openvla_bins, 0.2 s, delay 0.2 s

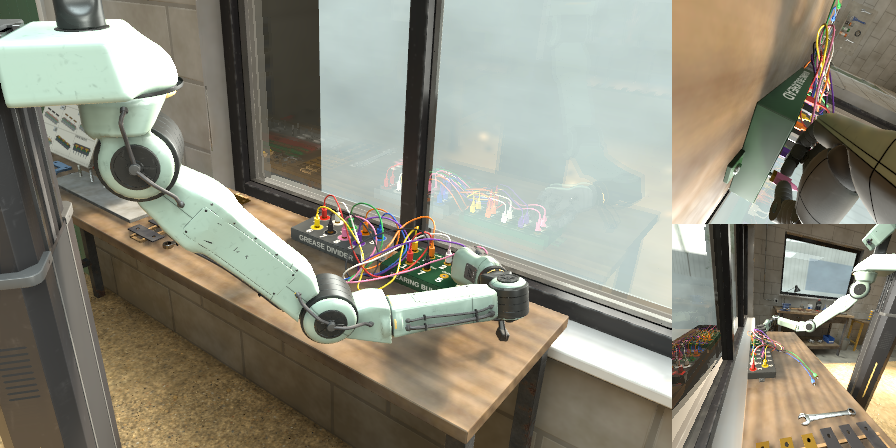R 343 97 1365, 55 -13 82, -83 -24 51, 0, tips 22 42 129, 25 68 132, 8 54 76, -14 51 68. Base. Camera 742, 0 -90 -44

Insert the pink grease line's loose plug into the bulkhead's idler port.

128 130 129 128 129 129 0 128 128 128 128 128 128 128 128 128 128 128 128 128 128 128
